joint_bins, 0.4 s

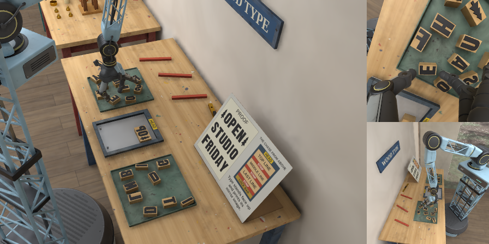R joints 20 68 8 124 27 -15 -34, 488 -85 918, 3 0 -100, 99 -16 3, 55, tips 0 -40 176, 30 125 156, 0 38 178, -30 125 157. Torso joints 862. Base. Camera -603 -1003 2139, 64 31 -71, 49 -87 5

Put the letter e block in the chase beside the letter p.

129 138 128 121 126 125 129 93 128 128 128 128 128 128 128 128 128 128 128 128 128 128 128 128
